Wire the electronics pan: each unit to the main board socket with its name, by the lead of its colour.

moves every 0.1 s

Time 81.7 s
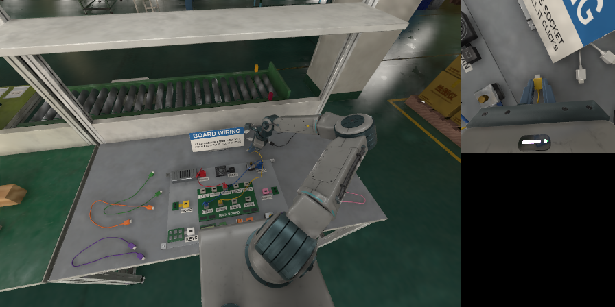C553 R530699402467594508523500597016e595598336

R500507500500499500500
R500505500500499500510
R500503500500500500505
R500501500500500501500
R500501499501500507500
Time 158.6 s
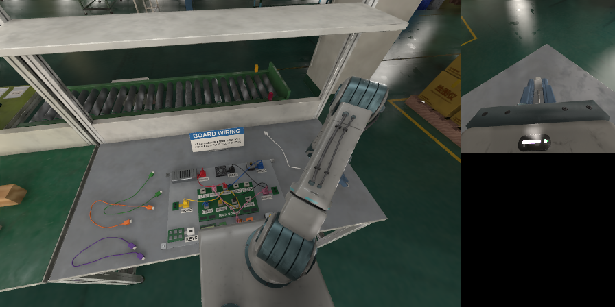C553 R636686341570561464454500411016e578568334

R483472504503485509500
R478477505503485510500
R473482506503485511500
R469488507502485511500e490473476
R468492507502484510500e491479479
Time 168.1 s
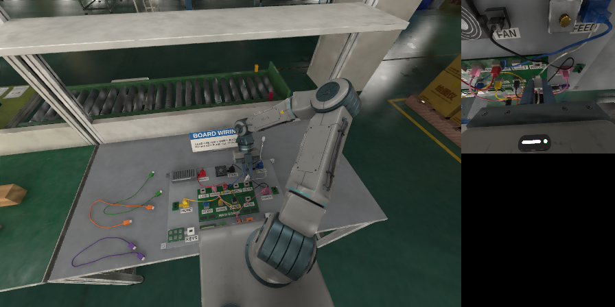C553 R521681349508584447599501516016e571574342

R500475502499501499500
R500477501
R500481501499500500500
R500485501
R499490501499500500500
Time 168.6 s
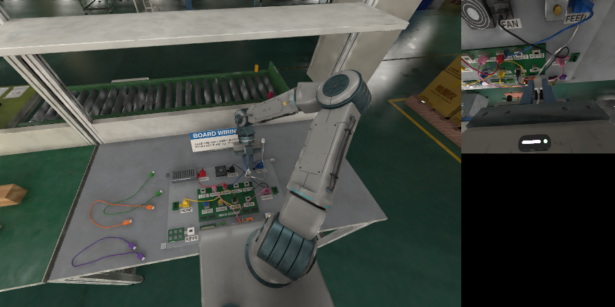C553 R521670350508584446599500515016e571567338

R500495500
hold
hold
hold
hold
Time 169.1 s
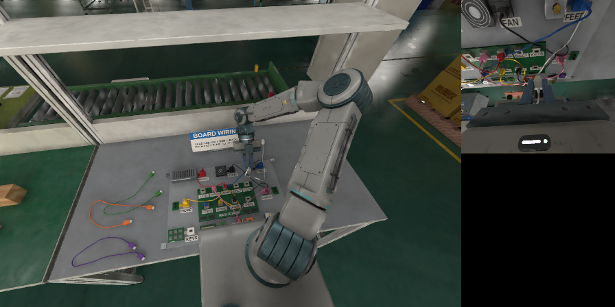C553 R521668350508583445599500515016e571566337

hold
hold
R500504498
R500509495e504506503
R501516491
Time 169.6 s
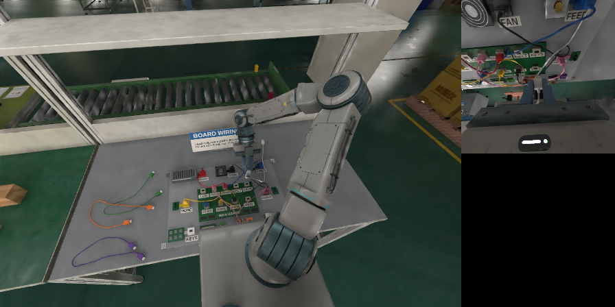C553 R521672349508583445599500515016e571568338

R502522489
R502528489
R501531491
R501530494
R501525497
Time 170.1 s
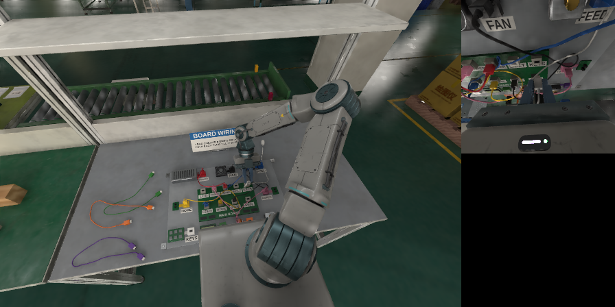C553 R522687344508583445599500515016e572576343

R500518500
R499513502
R499507505
R499502508
R499499509
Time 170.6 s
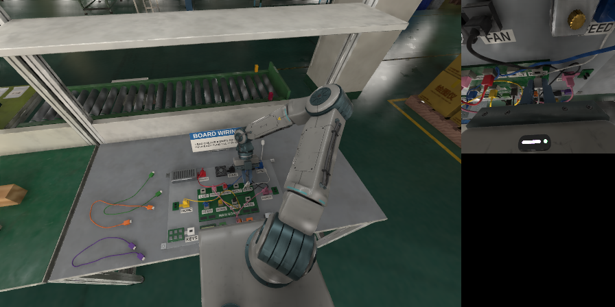C553 R522692346508583445599500515016e571581346

R499499508
R499500506
R499500504
hold
R500500501
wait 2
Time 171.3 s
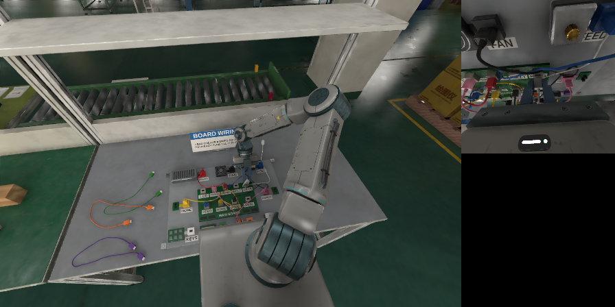C553 R521692349508583445599500515016e570582346

R500500501496500499500
R500501501493499499500
R499503501495499499500
R499503500498500500500
R500504500
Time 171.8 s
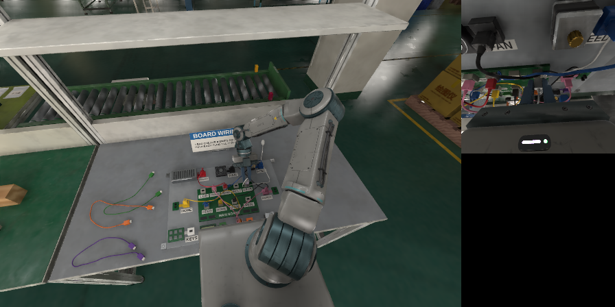C553 R521693349509579440599500516016e568585348

R500506500
R500510499501500500500
R500515499503500500500e503507501
R500515499
R500513500503500501500
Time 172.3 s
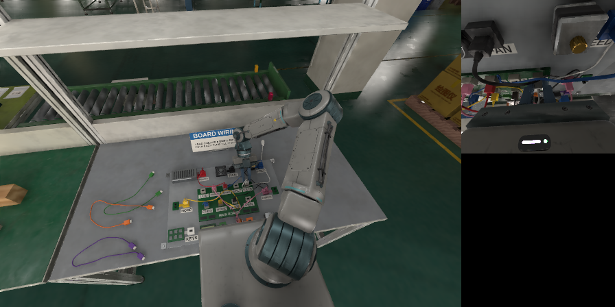C553 R521695350510579440599500516017e568588350

hold
R500510500
R500504500501500500500
R500499500500500500500
R500498500
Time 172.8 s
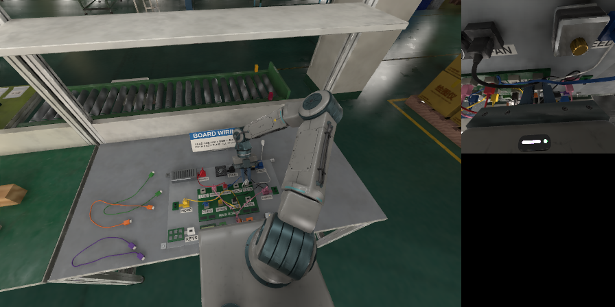C553 R521695349509579440599500516016e569588349

R500497500
hold
R500497500499500500500
hold
R500497500499500500511
hold
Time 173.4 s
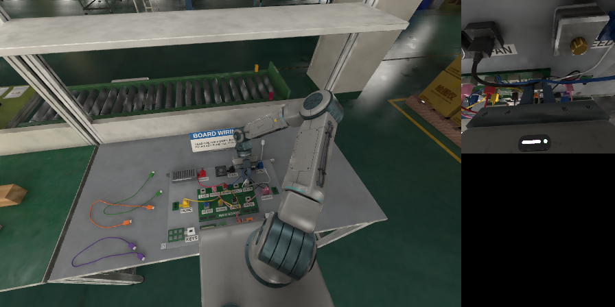C553 R521695349509580440599500516018e569587349

hold
hold
hold
R500497502
R499492506
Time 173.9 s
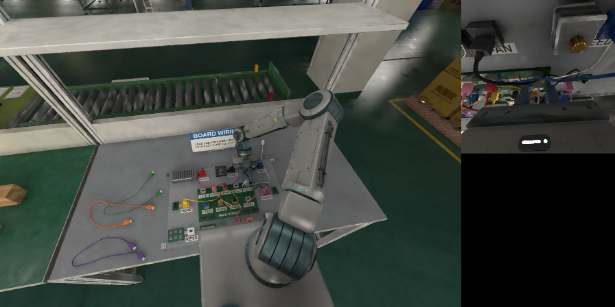C553 R521694349509579440599501516027e569587349

R498485509502501500500
R498479511504501500500
R499472510507501501500
R500468510511501502500
R505471514515501502500
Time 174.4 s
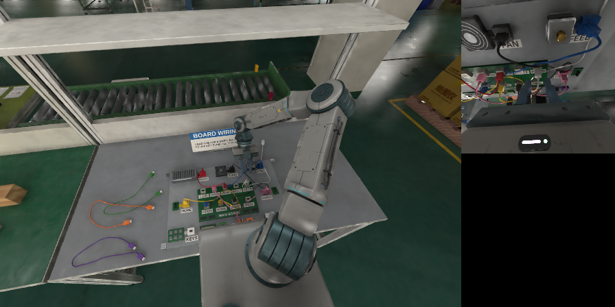C553 R520681355507586449599500514027e570575343

R509477520517502503500
R513486527518503503500
R516493530518503502500e512483480
R517498531518502502500
R517500531519502502500
